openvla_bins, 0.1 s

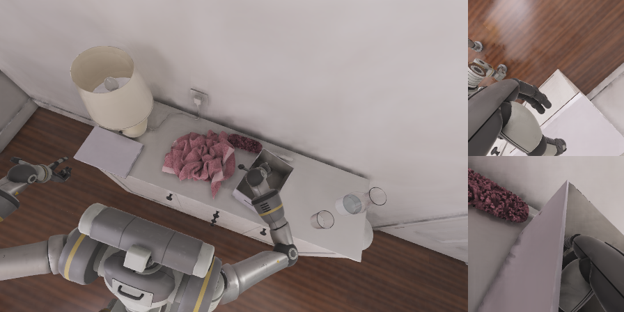R 121 82 1148, -13 37 92, 70 -62 35, 30, tips 13 10 91, 13 69 91, 5 36 61, -9 34 52, -19 34 48. L -685 34 974, 25 -55 80, 29 -74 -60, 45, tips 13 -11 105, 19 -68 105, 5 -68 105, -8 -34 56, -18 -32 50. Camera 1114, 13 -37 -92

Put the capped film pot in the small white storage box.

128 127 125 128 128 128 95 128 128 128 128 128 128 128 128 128 128 128 128 129 128 129 128 128 128 128 128 128 143 128 128 128 128 128 128 128 128 128 128 128 128 128 128 128
